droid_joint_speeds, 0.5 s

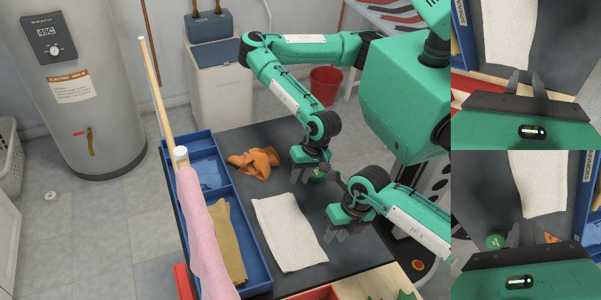R joints 99 10 -94 113 84 -88 15, 454 65 82, 22 -1 -98, 98 -2 22, 29. L joints 95 67 -91 135 82 -86 -24, 453 275 84, 22 -1 -97, -97 4 -22, 29. Torso joints 503. Base. Camera 828 675 923, -17 -68 -71, -96 29 -5

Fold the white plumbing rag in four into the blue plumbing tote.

[0.00, 0.00, 0.01, -0.02, 0.03, -0.01, 0.03, 0.74, 0.00, -0.02, 0.01, -0.02, 0.02, -0.01, -0.04, 0.74, 0.000, 0.000, 0.000, 0.000]
